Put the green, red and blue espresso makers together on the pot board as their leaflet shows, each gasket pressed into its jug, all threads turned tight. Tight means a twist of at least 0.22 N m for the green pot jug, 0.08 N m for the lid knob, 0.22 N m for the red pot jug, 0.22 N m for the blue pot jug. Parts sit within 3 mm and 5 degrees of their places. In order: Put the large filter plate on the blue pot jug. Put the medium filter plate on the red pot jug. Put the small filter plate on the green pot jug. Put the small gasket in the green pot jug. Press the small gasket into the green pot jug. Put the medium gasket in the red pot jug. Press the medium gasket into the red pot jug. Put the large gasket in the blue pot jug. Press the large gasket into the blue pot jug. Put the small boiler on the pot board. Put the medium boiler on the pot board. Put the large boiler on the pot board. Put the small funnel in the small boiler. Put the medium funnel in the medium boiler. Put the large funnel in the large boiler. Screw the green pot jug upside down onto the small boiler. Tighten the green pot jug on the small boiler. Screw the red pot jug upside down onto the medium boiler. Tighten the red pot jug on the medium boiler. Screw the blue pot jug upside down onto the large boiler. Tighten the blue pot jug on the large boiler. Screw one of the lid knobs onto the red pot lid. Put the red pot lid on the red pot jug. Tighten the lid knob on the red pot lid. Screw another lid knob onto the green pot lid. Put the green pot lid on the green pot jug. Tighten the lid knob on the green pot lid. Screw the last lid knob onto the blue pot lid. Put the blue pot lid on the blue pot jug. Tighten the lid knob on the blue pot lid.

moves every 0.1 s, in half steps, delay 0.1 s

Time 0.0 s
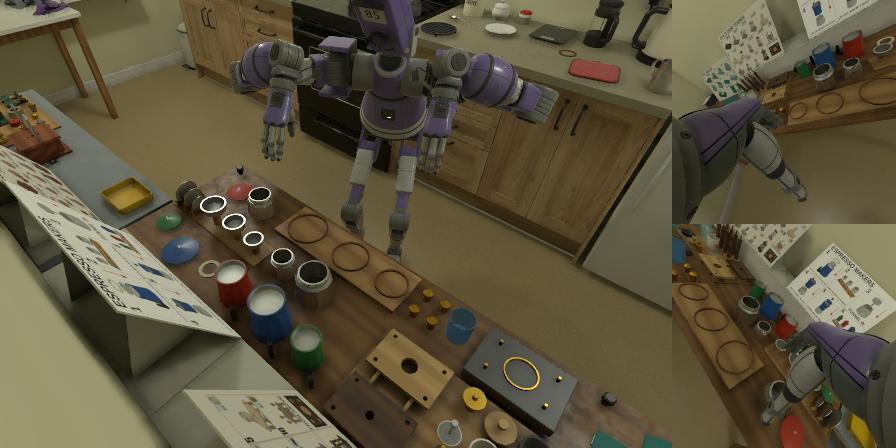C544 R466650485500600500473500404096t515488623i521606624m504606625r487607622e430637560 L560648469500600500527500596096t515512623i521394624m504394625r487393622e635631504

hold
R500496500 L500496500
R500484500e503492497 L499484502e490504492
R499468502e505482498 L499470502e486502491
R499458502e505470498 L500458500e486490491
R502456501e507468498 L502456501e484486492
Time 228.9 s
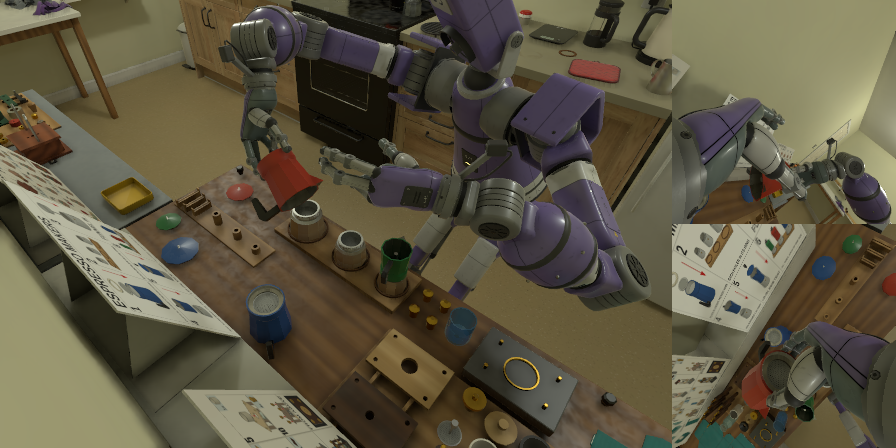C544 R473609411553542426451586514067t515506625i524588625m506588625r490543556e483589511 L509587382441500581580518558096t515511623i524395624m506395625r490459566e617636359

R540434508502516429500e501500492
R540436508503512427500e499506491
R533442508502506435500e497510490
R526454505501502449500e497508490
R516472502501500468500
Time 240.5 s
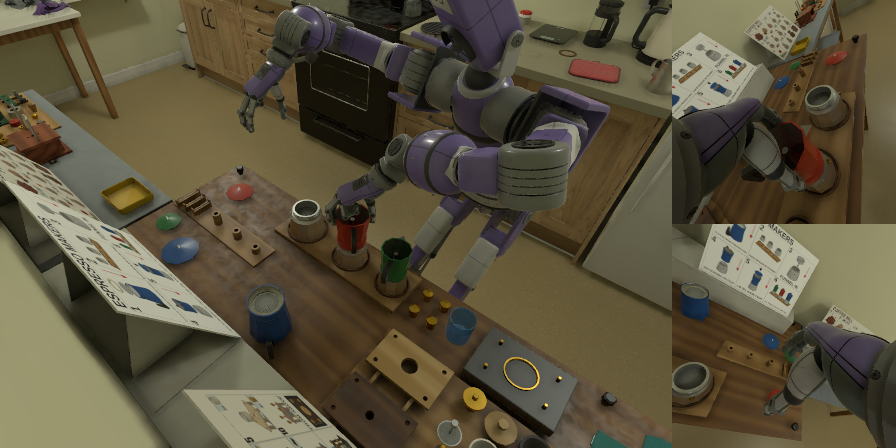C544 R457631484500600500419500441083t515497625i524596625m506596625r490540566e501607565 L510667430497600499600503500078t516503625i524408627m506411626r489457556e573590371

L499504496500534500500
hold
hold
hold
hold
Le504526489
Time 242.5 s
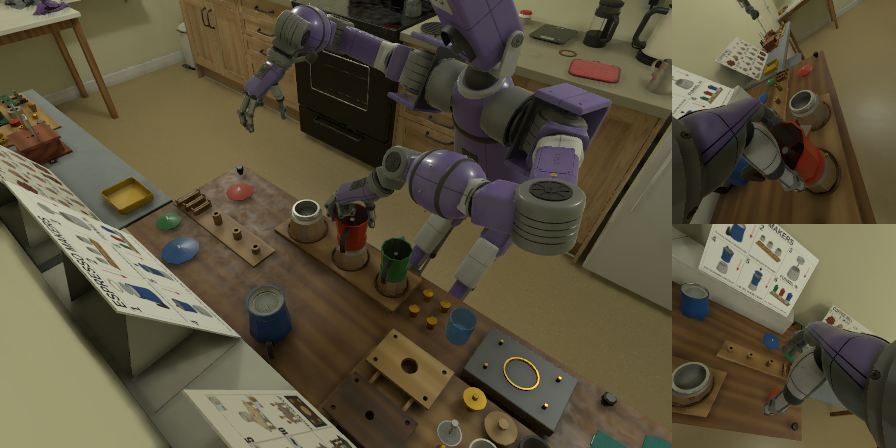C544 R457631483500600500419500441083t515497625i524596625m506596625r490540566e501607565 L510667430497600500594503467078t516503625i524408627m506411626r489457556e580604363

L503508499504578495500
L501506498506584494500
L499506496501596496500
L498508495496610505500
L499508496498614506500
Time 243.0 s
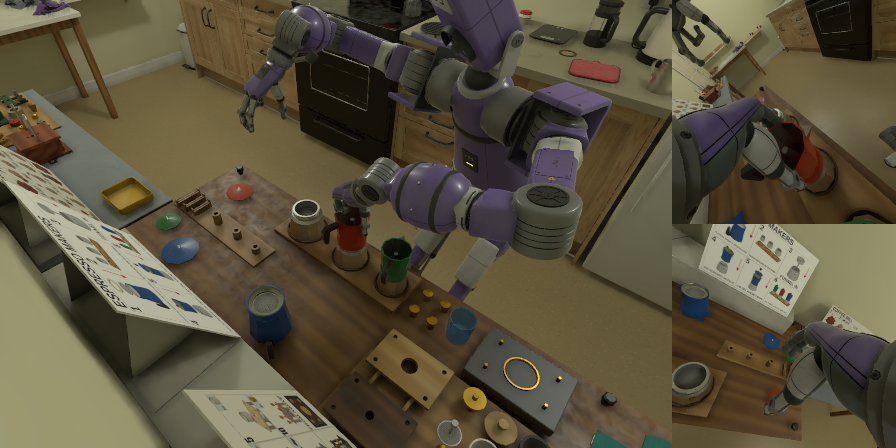C544 R457631484500600500419500441083t515497625i524596625m506596625r490540566e501607565 L511667430499600502545502411078t516502625i524408627m506410626r489457556e580606363

L499508496500604500500
L499508497501602498500m499515498
L499508497498604499500
L498508499498602499500
L496506499498600499500
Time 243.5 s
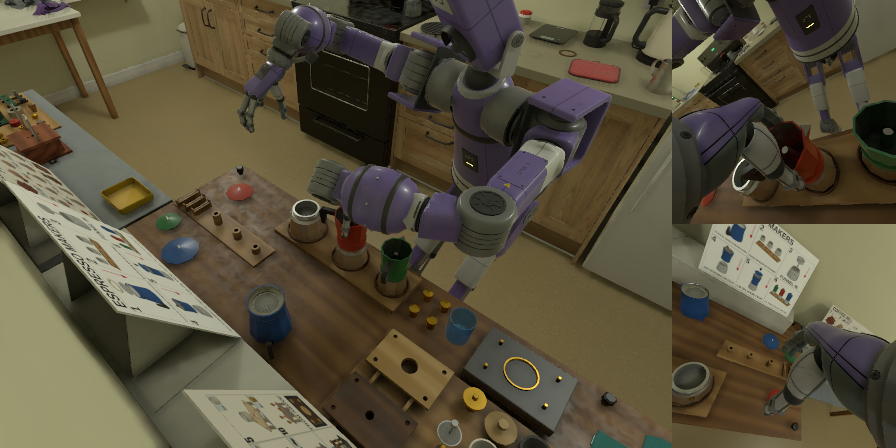C544 R457631483500600500419500441083t515497625i524596625m506596625r490540566e501607565 L511667430500600504450503413078t515502625i524407627m506410626r489457556e562618375

L496506499497600501500
L496506499497602501500
L496506499497592501500
L498506499497556501500
L497506501
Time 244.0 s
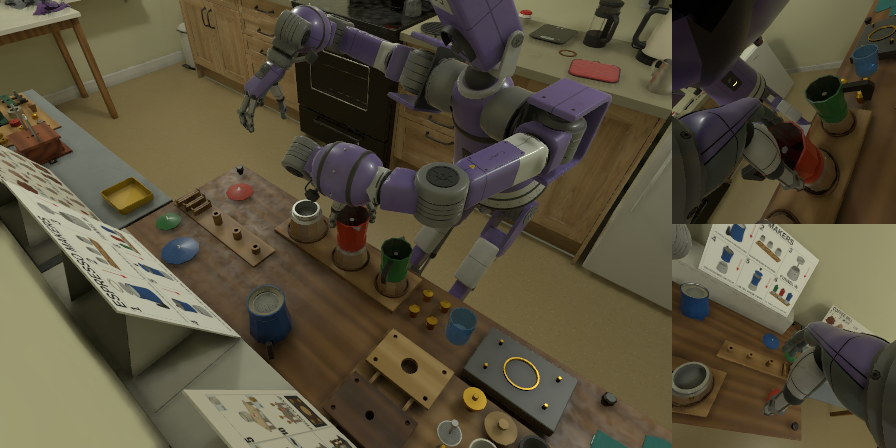C544 R457631484500600500419500441083t515497625i524596625m506596625r490540566e501607565 L511667430503600503402503483078t515502625i523407627m506410626r489457556e548618393

hold
hold
L498500499500500500500t499488501i500507500m500511499
Lt500497500i500502500m500503500
Lt500501500i500499500m500499500
Lt500502500i500497500m500499500
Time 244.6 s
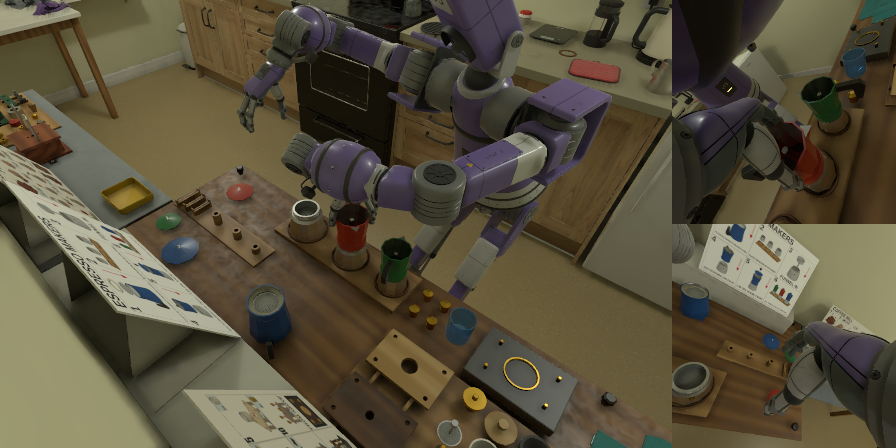C544 R457631483500600500419500441083t515497625i524596625m506596625r490540566e501607565 L511667429503600502401504486078t515502625i524408626m506410626r489457556e547618394

Lt500502501i500498501m500498500
Lt500501500i500498501m500498500
Lt500504500i500496500m500493500r500501502
Lt500505499i500496499m500490500r500501505
L500502500t501505498i500496498m500491499r501503506
Lt501503499r501502506
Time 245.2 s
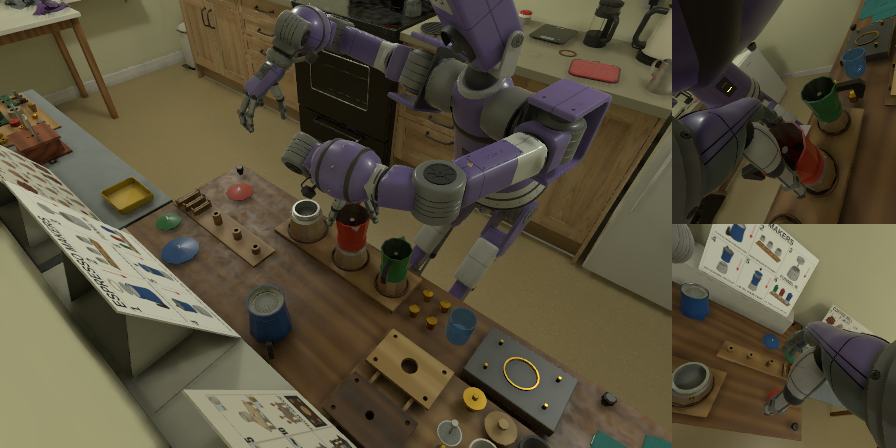C544 R457631483500600500419500441083t515497625i524596625m506596625r490540566e501607565 L511667429503600502401503486095t514510624i524398626m506402626r489458558e547617394

L500498500t500501500i500497499r501501505
L497482501t500498501i500497499e497478501
L497466501500498500500e497460501
L499458502499488502500i499500500e502458494
L502464501499472502500i500502501e510474482
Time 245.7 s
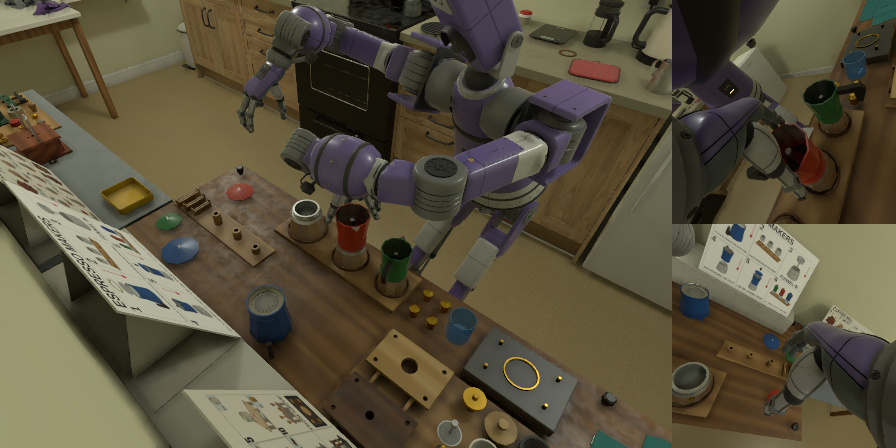C544 R457631483500600500419500441083t515497625i524596625m506596625r490540566e501607565 L511664430503600502401503485096t515510624i524395625m506397625r490460565e547613394

L502480501500440500500e524492464
L500492500500410500500r500500501e539502444
L500500500502398501500e555506430
L499500502502394501500
L499500502502394501500e572500428
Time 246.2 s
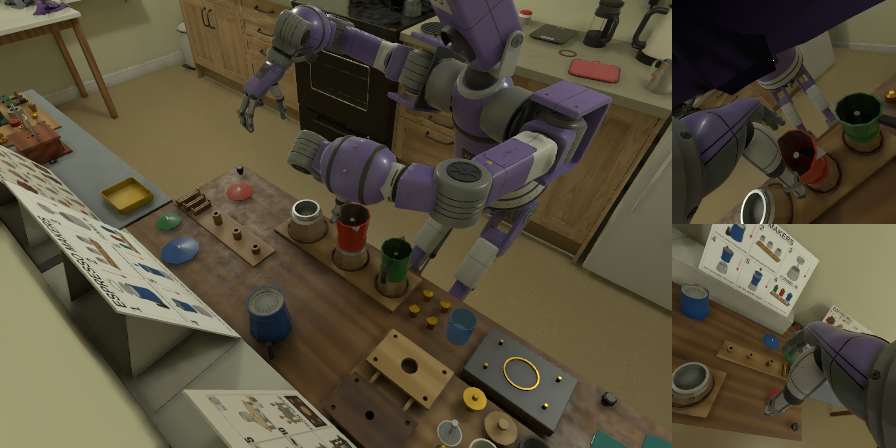C544 R457631483500600500419500441083t515497625i524596625m506596625r490540566e501606565 L511658430500600502422501438096t515509624i524397625m506397625r490460566e555610383

L499500502502396501500
L499500502504394501500e581482440
L499498502503408503500
L500498500504444501500
L502498501502482501500
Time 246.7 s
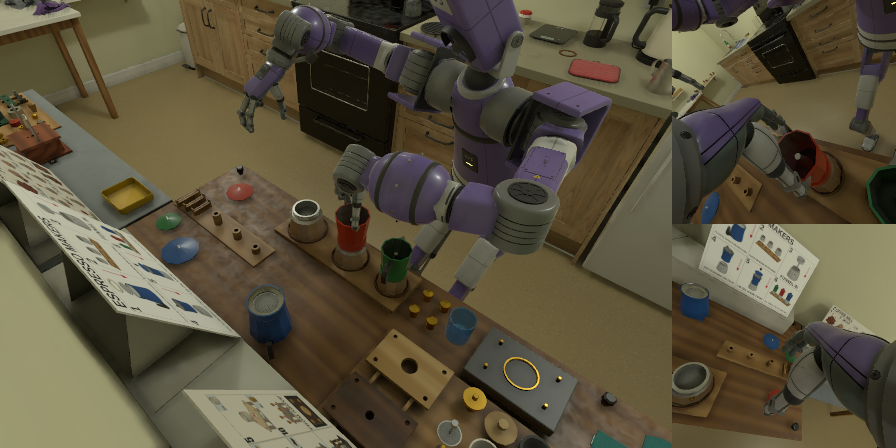C544 R457631483500600500419500441083t515497625i524596625m506596625r490540566e501607565 L510658430498600501517502401096t515509624i524397625m506397625r490460566e574606366

L500502500
hold
L500500500
hold
L500502500
hold
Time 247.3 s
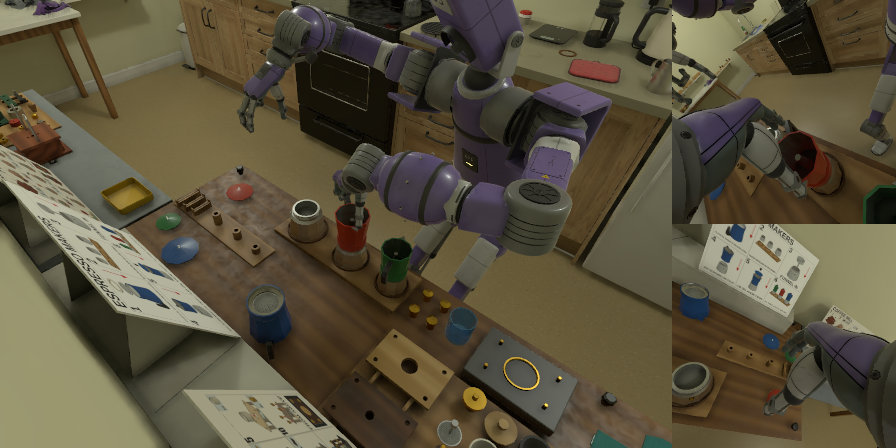C544 R457631483500600500419500441083t515497625i524596625m506596625r490540566e501607565 L510658431497600502525503403096t515509624i524397625m506397625r490460566e576606365

L500502500
hold
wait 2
Le501526498
Le501552496
Le500562500
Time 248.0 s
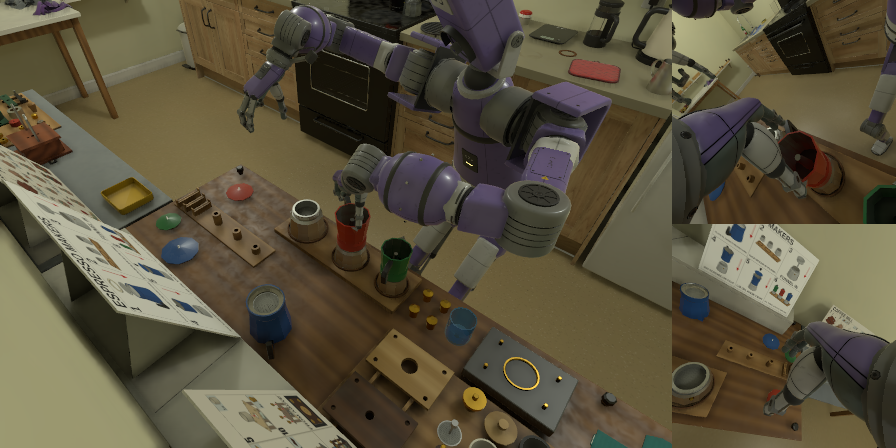C544 R457631483500600500419500441083t515497625i524596625m506596625r490540566e501606565 L510659431497600502524502403096t515509624i524397625m506397625r490460566e576608365

Le499564504
Le497564508
Le495566513
Le494564517
Le494554517
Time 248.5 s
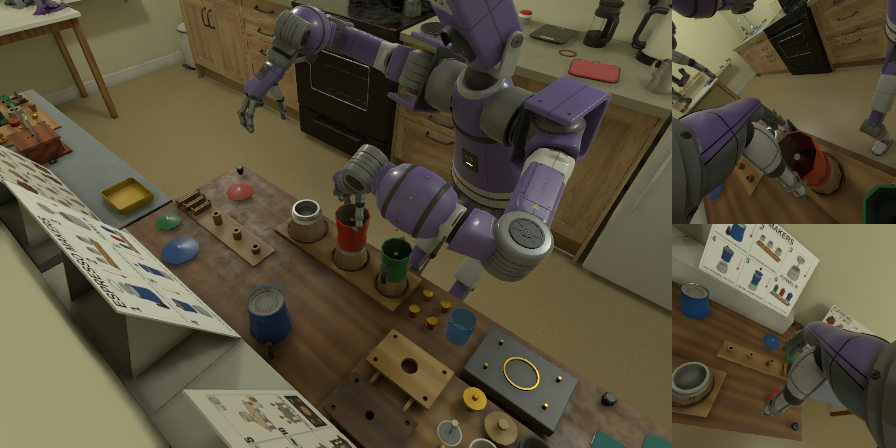C544 R457631483500600500419500441083t515497625i524596625m506596625r490540566e501607565 L510659430497600502525503403096t515509624i524397625m506397625r490460566e575626367

hold
hold
hold
hold
L500498500500454500500
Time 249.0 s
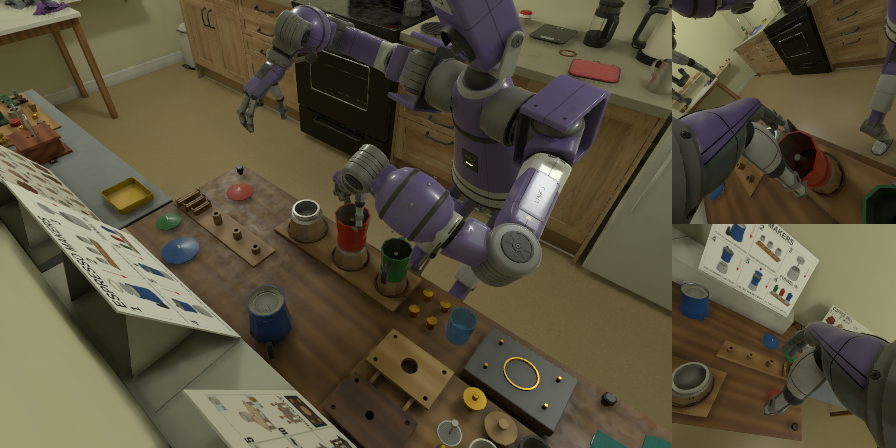C544 R457631483500600500419500441083t515497625i524596625m506596625r490540566e501607565 L510659431497600502525503403096t515509624i524397625m506397625r490460566e574633369

L500498500500408500500
L502498501502396501500
L500498500502398501500
L497498501502396501500
L497498501499396502500
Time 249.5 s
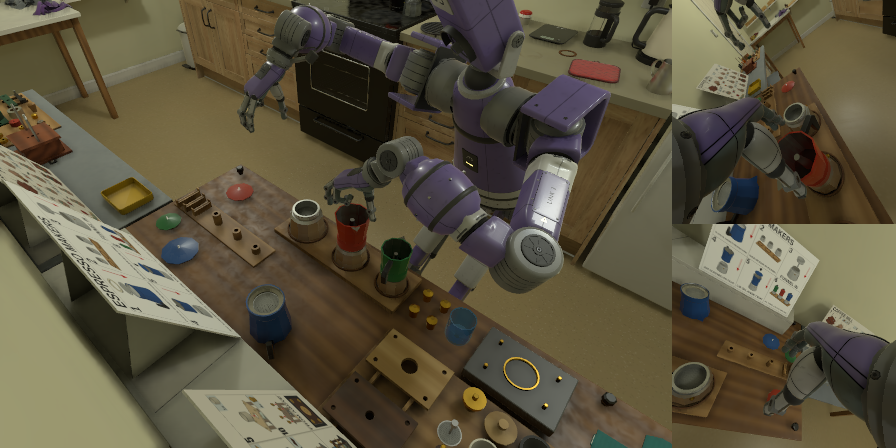C544 R457631483500600500419500441083t515497625i524596625m506596625r490540566e501607565 L510658430497600499588502453096t515509624i524397625m506397625r490460566e581631365

L498498499499396502500
L498500499500396500500
L497500501500394500500e415464553
L500502500498400499500e419428550
L501520498496426499500e445444536
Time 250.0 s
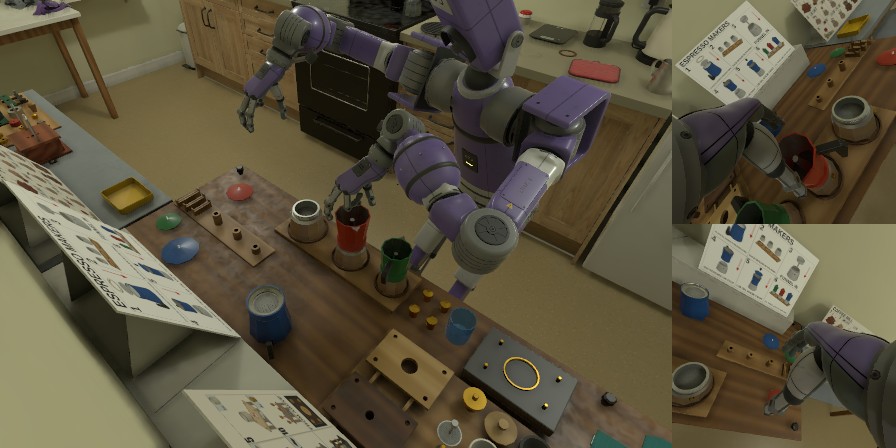C544 R457631483500600500419500441083t515497625i524596625m506596625r490540566e501607565 L510658430498600498588503547096t515509624i524397625m506397625r490460566e566629374

L501540498498458499500e470474525
L501542498498484499500e488486509
L501536498e497488501
L500520500e500488500
hold
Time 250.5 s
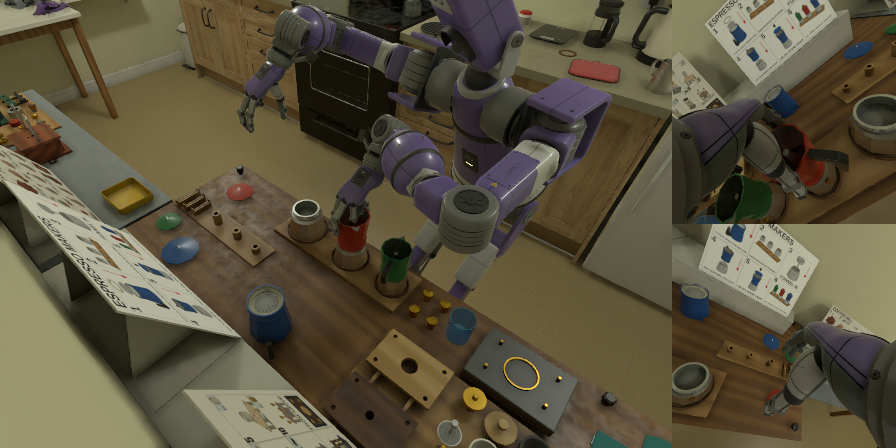C544 R457631483500600500419500441083t515497625i524596625m506596625r490540566e501607565 L510667430499600496572504570096t515511624i524397625m506397625r490460566e558620380

Lt500498501
hold
Lt500499500i500502500m500503500
L500502500500498500500t500499500i500505500m500505500
Lt500499500i500505500m500505500
Li500505500m500505500
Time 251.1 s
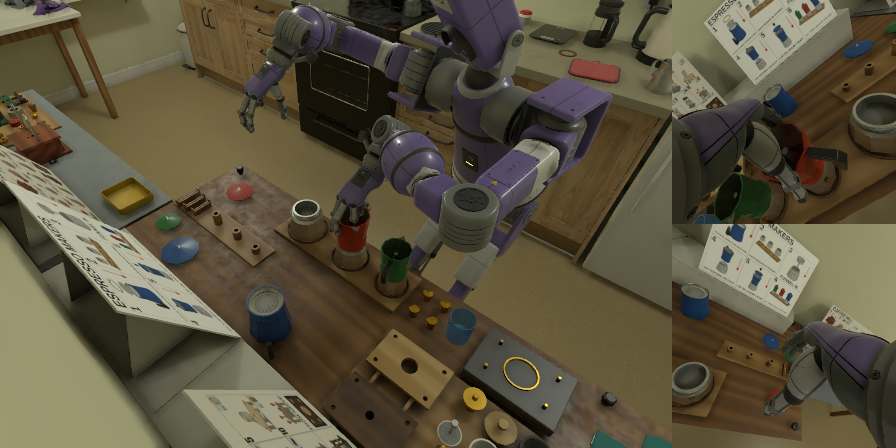C544 R457631483500600500419500441083t515497625i524596625m506596625r490540566e501606565 L510667430499600496571503570096t515513622i524401625m506400625r490460566e558620380

Li500505500m500505500
Li500505500m500505500
Li500505500m500505500
Lt500498501i500505500m500505500
Li500505500m500505500
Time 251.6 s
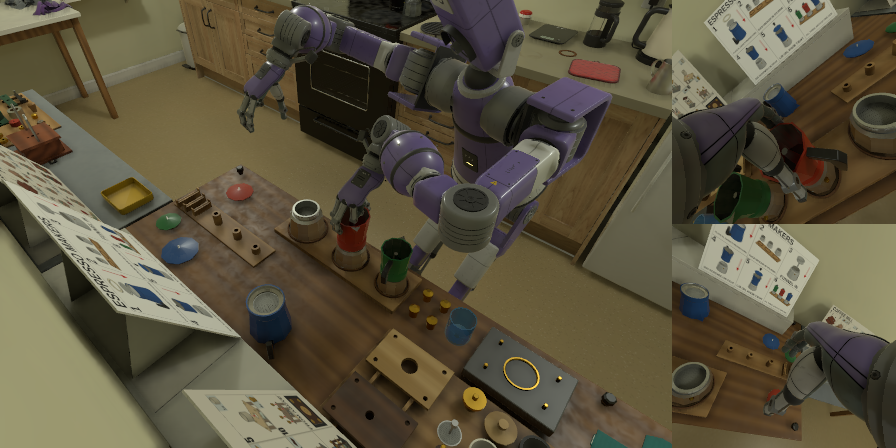C544 R457631483500600500419500441083t515497625i524596625m506596625r490540566e501606565 L510667430499600496571503570090t515512623i524408625m506407625r490460566e558620380

Li500505500m500505500
L500502500i500499500m500505500
L500504500t500491502i500502500m500502500
L500504500t500481504i500506501m500505500r500500497
L500506500t501473504i499512500m500510499
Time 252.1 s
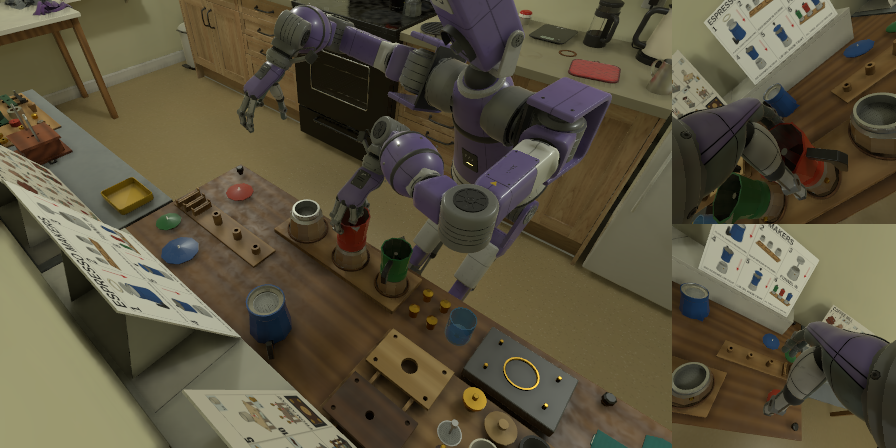C544 R457631483500600500419500441083t515497625i524596625m506596625r490540566e501606565 L510668430499600496571503570084t515511623i524411625m506411625r490460566e558620380

Lt501474503i499513500m500512498
Lt501477502m500513498r500500497
L499506497501508498500
L500506500501542498500t500479502i499514499r500500497
L500504500500578500500r500500497
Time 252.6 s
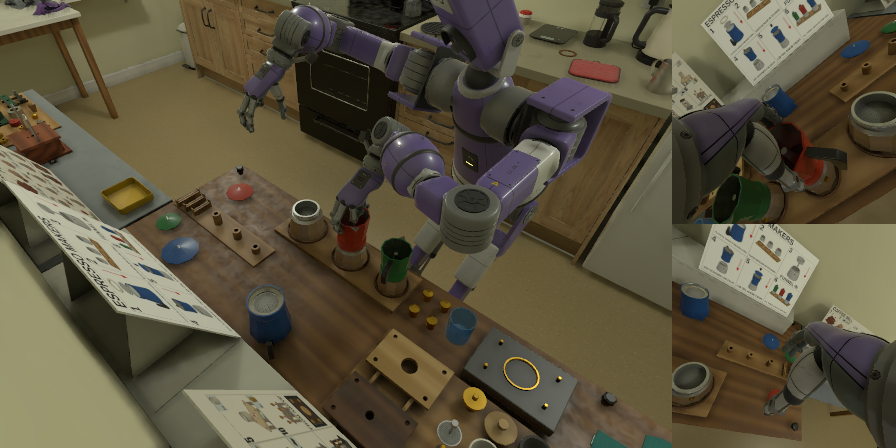C544 R457631484500600500419500441083t515497625i524596625m506596625r490540566e501606565 L510668430499600496576503565076t515503625i523411625m506412625r490460561e558620379

L502504501500596500500
L503506499501600498500i499513500r500499497
L501506498503598499500
L501504498503600499500
L503504497503598499500r499499499
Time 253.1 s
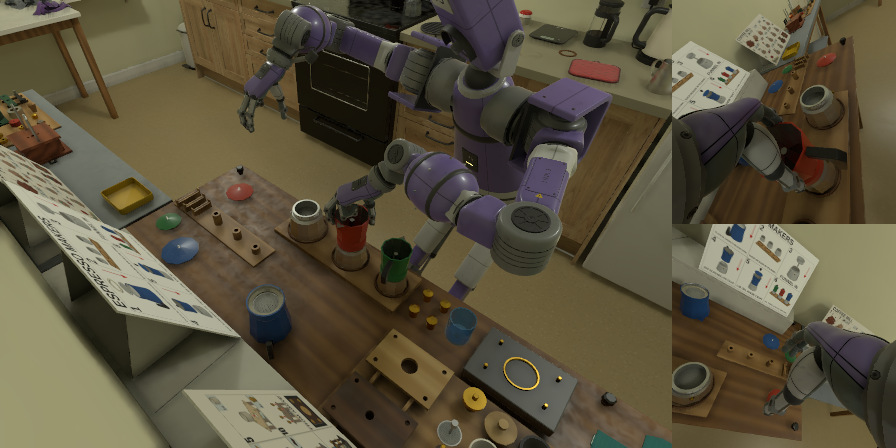C544 R457631483500600500419500441083t515497625i524596625m506596625r490540566e501606565 L510668430497600498598503481077t515503625i523411625m506412625r490459557e577617365

L501506496503598499500
L499506496501598498500
L499504496500596500500t499481503r500499499
L499506496501598498500
L499506496501600498500
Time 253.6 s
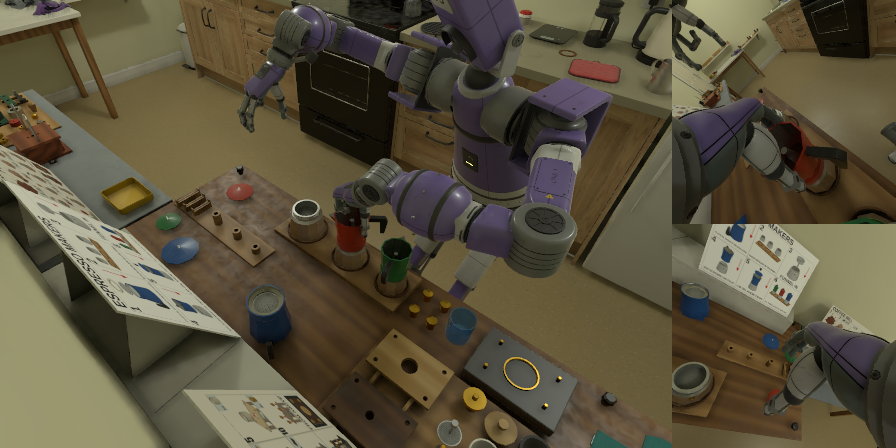C544 R457631483500600500419500441083t515497625i524596625m506596625r490540566e501606565 L511668430497600501544503410078t516505625i523411625m506411625r490457556e581616363

L499506497501600498500
L499506497501594498500
L498506499501558498500
Lt498478502i500514500m500513499
L498506499500504500500
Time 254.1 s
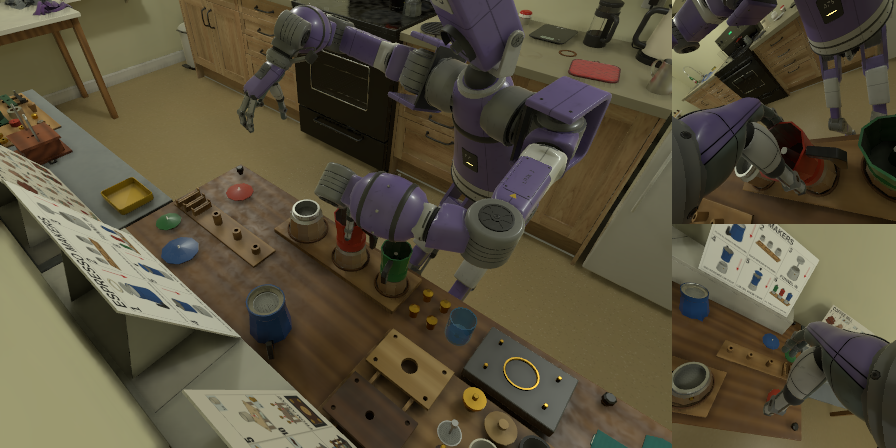C544 R457631483500600500419500441083t515497625i524596625m506596625r490540566e501606565 L511668430500600504474504404080t516506625i524411625m506411625r490457556e566622372

hold
hold
L498506499500502500500t498476502i498517500m499516498
L498510499500512500500t500460499i498525498m499524495
L498516499498524499500t500457499i498526498m499525495
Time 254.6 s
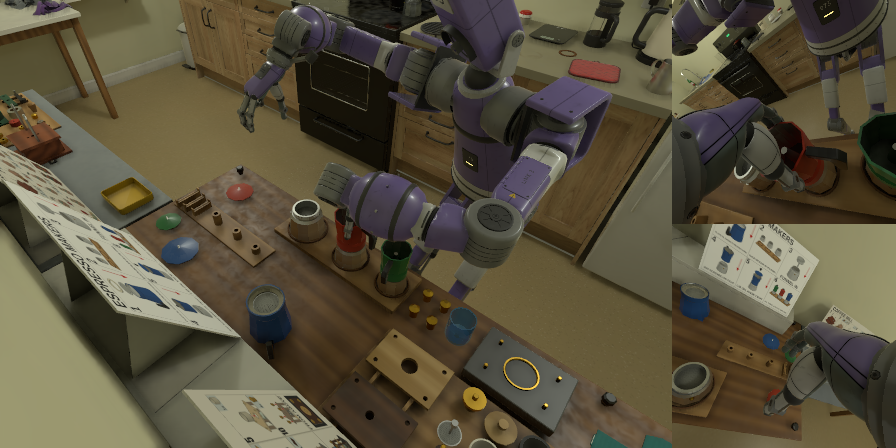C544 R457631483500600500419500441083t515497625i524596625m506596625r490540566e501606565 L511668430499600504471504404077t515503625i524411625m507411625r490457556e566622373

L496520499498530499500t501457498i498526497
L496522499500530500500t502454497i498524498m499523495
L496524499500532500500
L498524499498532499500
L498524499498532499500
